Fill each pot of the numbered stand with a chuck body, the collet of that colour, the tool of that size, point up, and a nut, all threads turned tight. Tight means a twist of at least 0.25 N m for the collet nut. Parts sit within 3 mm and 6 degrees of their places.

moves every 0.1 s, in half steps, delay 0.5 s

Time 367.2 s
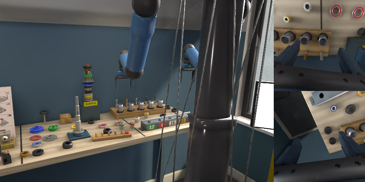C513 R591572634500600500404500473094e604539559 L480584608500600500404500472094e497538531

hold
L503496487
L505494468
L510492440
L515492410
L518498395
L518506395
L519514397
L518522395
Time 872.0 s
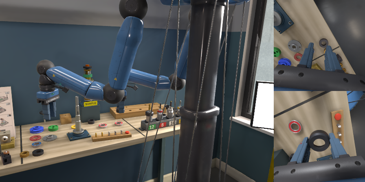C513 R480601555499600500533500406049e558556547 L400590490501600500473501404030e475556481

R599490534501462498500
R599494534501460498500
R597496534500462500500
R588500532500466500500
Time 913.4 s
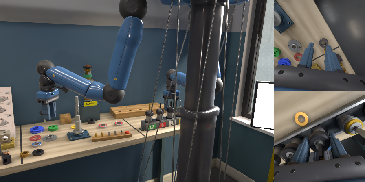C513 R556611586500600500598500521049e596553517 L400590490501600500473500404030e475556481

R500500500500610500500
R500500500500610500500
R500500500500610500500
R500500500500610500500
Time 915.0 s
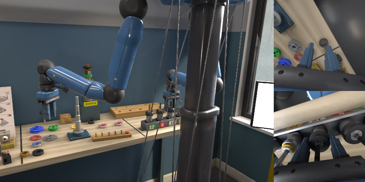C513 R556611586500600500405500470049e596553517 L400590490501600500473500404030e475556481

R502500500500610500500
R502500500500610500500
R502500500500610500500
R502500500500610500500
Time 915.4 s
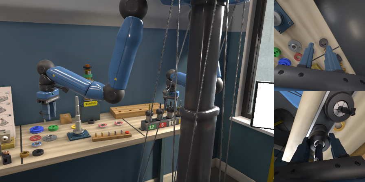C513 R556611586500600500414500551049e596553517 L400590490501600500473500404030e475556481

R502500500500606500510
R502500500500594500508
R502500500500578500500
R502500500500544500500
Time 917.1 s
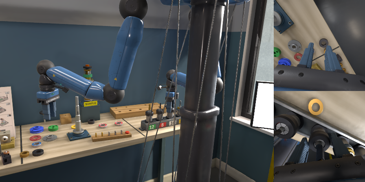C513 R556612586500600500532500595057e596553517 L400590490501600500473500404030e475556481

R502500500500390500500
R500500500500392500500
R500500500500392500500
R500500500500390500500
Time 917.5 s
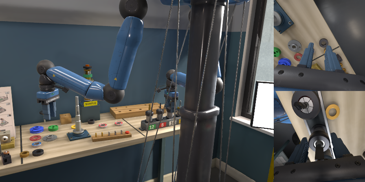C513 R556611586500600500452500588057e596553517 L400590490501600500473500404030e475556481

R500500500500390500500
R500500500500390498500
R500498500500392498500
R500498500500392500500
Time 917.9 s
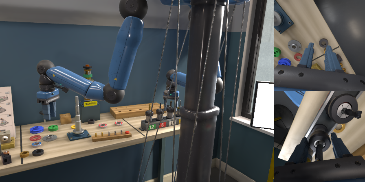C513 R557612586500600500403500524057e596552517 L400590490501600500473500404030e475556481

R500500500500390500500
R500500500500390500500
R500500500500390500500
R500500500500390500500
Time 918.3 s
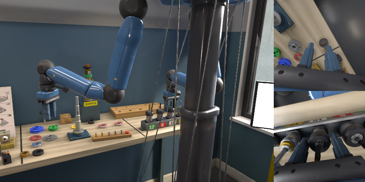C513 R557612586500600500417500444057e596552517 L400590490501600500473500404030e475556481

R500500500500392500500
R500500500500392500500
R500498500500390500500
R500498500500390500500
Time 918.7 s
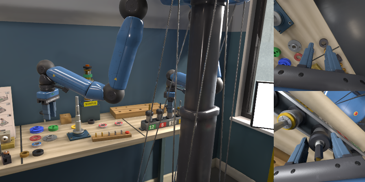C513 R556612586500600500486500401057e596552517 L400590490501600500473500404030e475556481

R500500500500390500500
R502500500500394500460
R502500500500406500460
R500500500500424500460
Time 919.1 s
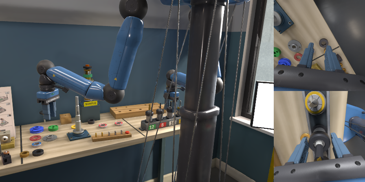C513 R556612586500600500564500423057e596553517 L400590490501600500473500404030e475556481

R500500500500456500500
R500500500500484500460
R500500500500498500490
R500500500500500500490
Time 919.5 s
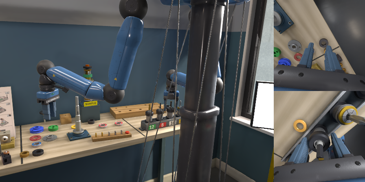C513 R557612586500600500600500493057e596553517 L400590490501600500473500404030e475556481

R500500500500500500490
hold
hold
hold
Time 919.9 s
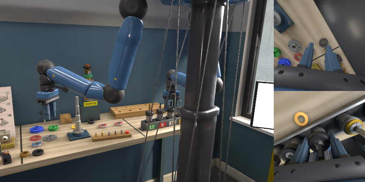C513 R556612586500600500598500521049e596553517 L400590490501600500473500404030e475556481

hold
R502500500500548500500
R502500500500594500500
R500500500500608500500
R500500500500608500500
R500500500500610500500
R500500500500610500500
R500500500500608500500
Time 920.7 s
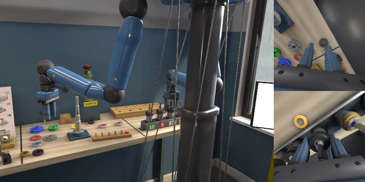C513 R556612586500600500600500497049e596553517 L400590490501600500473500404030e475556481

R500500500500608500500
R500500500500610500500
R500500500500610500500
R500500500500610500500
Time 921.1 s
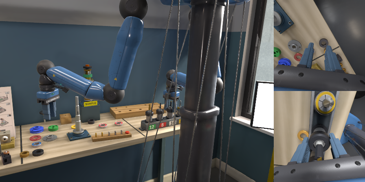C513 R556612586500600500565500424049e596553517 L400590490501600500473500404030e475556481

R500500500500610500500
R500500500500610500500
R500500500500610500500
R500500500500610500500
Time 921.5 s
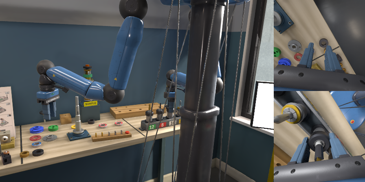C513 R556612586500600500488500401049e596553517 L400590490501600500473500404030e475556481

R500500500500610500500
R500500500500610500500
R500500500500608500500
R500500500500608500500
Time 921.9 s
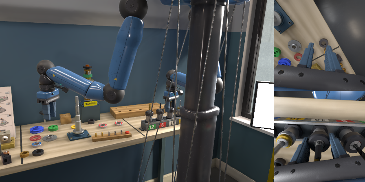C513 R556612586500600500418500442049e596553517 L400590490501600500473500404030e475556481

R500500500500610500500
R500500500500610500500
R500500500500610500500
R502500500500610500500
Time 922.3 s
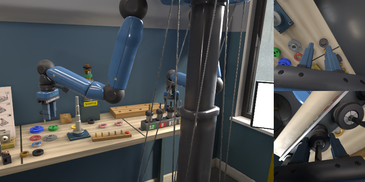C513 R556612586500600500402500522049e596552517 L400590490501600500473500404030e475556481

R502500500500610500500
R500500500500610500500
R500500500500606500510
R502500500500594500508
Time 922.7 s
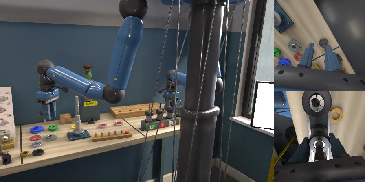C513 R556612586500600500450500587049e596553517 L400590490501600500473500404030e475556481

R502500500500576500500
R500500500500544500500
R500498500500516500500
hold
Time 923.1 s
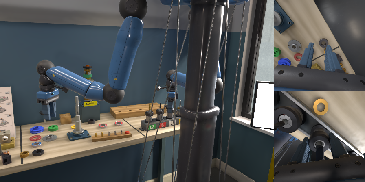C513 R556612586500600500531500595049e596553517 L400590490501600500473500404030e475556481

hold
R500500500
hold
hold
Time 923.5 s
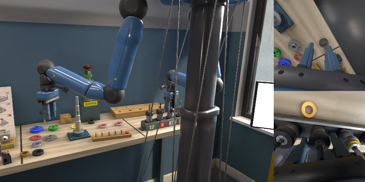C513 R556612586500600500570500571057e596553517 L400590490501600500473500404030e475556481

R500500500500454500500
R500500500500408500500
R500500500500392500500
R500500500500390500500
R500500500500390500500
R500500500500390500500
R500498500500390500500
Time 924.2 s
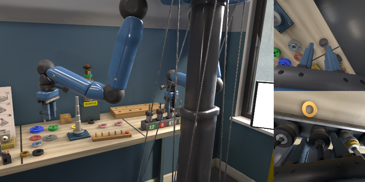C513 R557612586500600500560500580057e596553517 L400590490501600500473500404030e475556481

R500498500500390500500
R500500500500390500500
R500500500500392500500
R502500500500392500500
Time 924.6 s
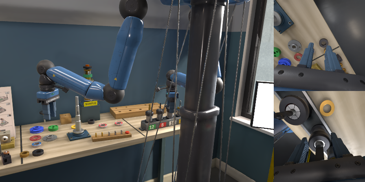C513 R556612586500600500481500598057e596553517 L400590490501600500473500404030e475556481

R500500500500390500500
R500500500500390500500
R500500500500390498500
R500500500500392498500
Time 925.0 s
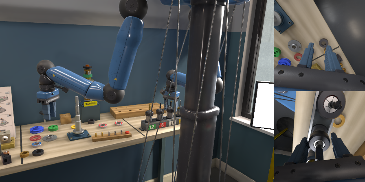C513 R556612586500600500414500552057e597552517 L400590490501600500473500404030e475556481

R500498500500392500500
R500498500500390500500
R500500500500390500500
R500500500500390500500
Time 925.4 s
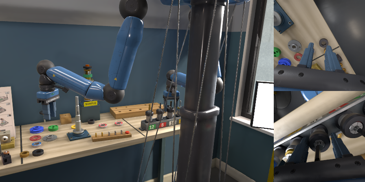C513 R556612586500600500404500472057e596552517 L400590490501600500473500404030e475556481

R500500500500392500500
R500500500500390500500
R500500500500390500500
R502498500500392500500
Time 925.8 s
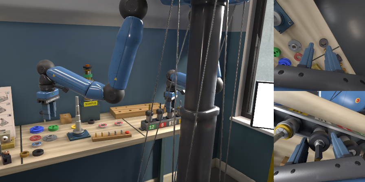C513 R556612586500600500456500410057e597552517 L400590490501600500473500404030e475556481

R502498500500392500500
R500500500500390500500
R500500500500392500460
R500500500500406500460
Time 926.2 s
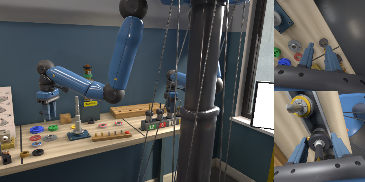C513 R556612586500600500537500407057e596553517 L400590490501600500473500404030e475556481

R500500500500424500460
R500500500500456500460
R500500500500484500490
R500500500500498500490
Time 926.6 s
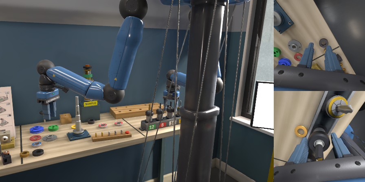C513 R557612586500600500594500465057e596553517 L400590490501600500473500404030e475556481

R500500500500500500490
hold
hold
hold
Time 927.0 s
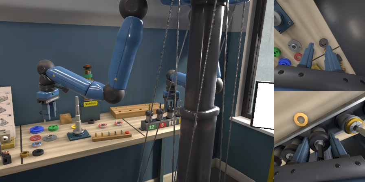C513 R556612586500600500598500520049e596553517 L400590490501600500473500404030e475556481

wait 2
R500500500500546500500
R500500500500590500500
R500500500500604500500
R500500500500606500500
R500500500500606500500
R500500500500606500500
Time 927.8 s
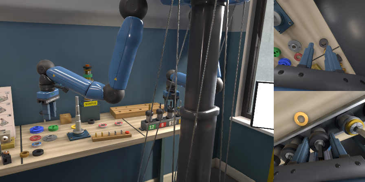C513 R556612586500600500599500517049e596553517 L400590490501600500473500404030e475556481

R500500500500606500500
R500500500500606500500
R500500500500608500500
R500500500500606500500
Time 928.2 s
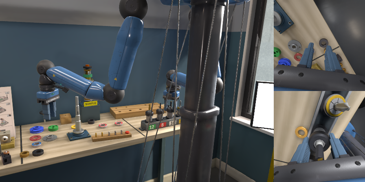C513 R556612586500600500581500442049e596553517 L400590490501600500473500404030e475556481

R500500500500606500500
R500500500500606500500
R500500500500606500500
R500500500500606500500
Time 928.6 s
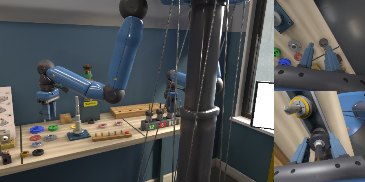C513 R556612586500600500514500401049e596553517 L400590490501600500473500404030e475556481

R500500500500606500500
R500500500500606500500
R500500500500606500500
R500500500500606500500
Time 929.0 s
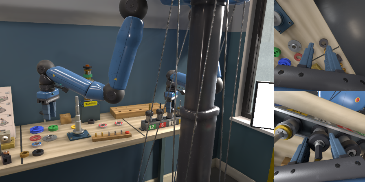C513 R556612586500600500438500422049e596552517 L400590490501600500473500404030e475556481

R500500500500606500500
R500500500500608500500
R500500500500608500500
R500500500500606500500
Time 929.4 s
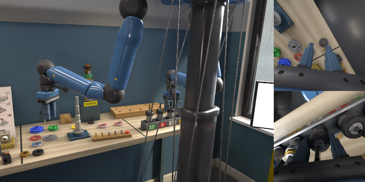C513 R556612586500600500400500491049e597552517 L400590490501600500473500404030e475556481

R500500500500606500500
R500500500500604500500
R500500500500594500500
R500500500500582500500
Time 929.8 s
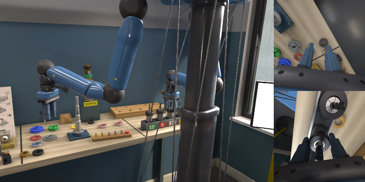C513 R556612586500600500425500566049e597552517 L400590490501600500473500404030e475556481

R500500500500570500500
R500500500500554500500
R500500500500530500500
R502500500500512500500
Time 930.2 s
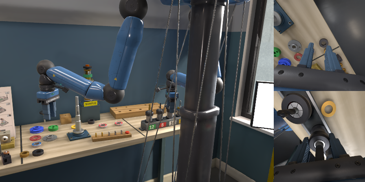C513 R556612586500600500493500600049e596553517 L400590490501600500473500404030e475556481

hold
hold
R500500500500536500500
R500500500500564500500
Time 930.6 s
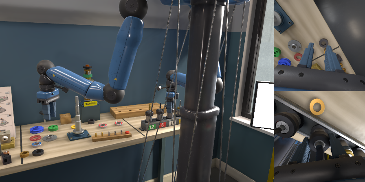C513 R556612586500600500539500592049e596553517 L400590490501600500473500404030e475556481

R500500500500548500500
hold
hold
hold
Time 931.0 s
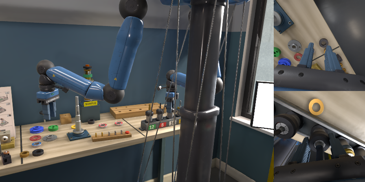C513 R556612586500600500543500590049e596553517 L400590490501600500473500404030e475556481

R502500500500506500510
R502500500500506500509
hold
hold
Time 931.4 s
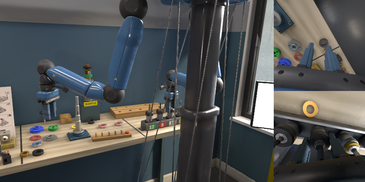C513 R556612586500600500564500577049e596553517 L400590490501600500473500404030e475556481

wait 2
R500484500
R498456500
R500430500
R500412500
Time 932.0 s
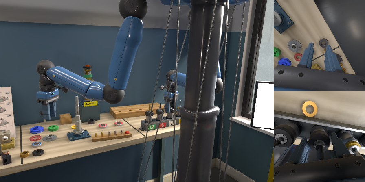C513 R557612586500600500566500575058e596553517 L400590490501600500473500404030e475556481

R501424514500496500500
R504460536500486500500
R506488560500476500500
R506498579500468498500
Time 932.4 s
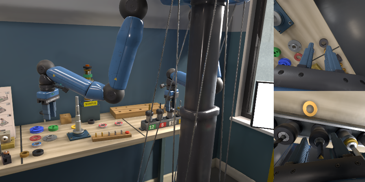C513 R557608586500600500566500575058e596553517 L400590490501600500473500404030e475556481

R509500588500464498500
R511502590500464500500
R511506590500464500500
R509508588500464500500
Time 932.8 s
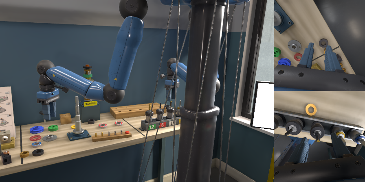C513 R557593590500600501563500578058e593554521 L400590489500600500473501404030e475556481

R509510588500464500500
R511514588502464500500
R511520588502464500500
R510522586502464500500
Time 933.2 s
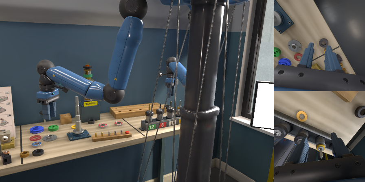C513 R559593608500600500541500591058e583558536 L400590490501600500473500404030e475556481

R510526584500464500500
R509530582500464500500
R507536581502464500500
R508542578502464500500
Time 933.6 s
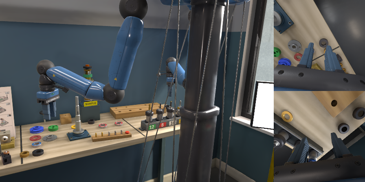C513 R561596628500600500514500599058e578558553 L400590490501600500473500404030e475556481

R507550572502464500500
R508558566502464501500
R507560554502466501500
R503560540502468500500
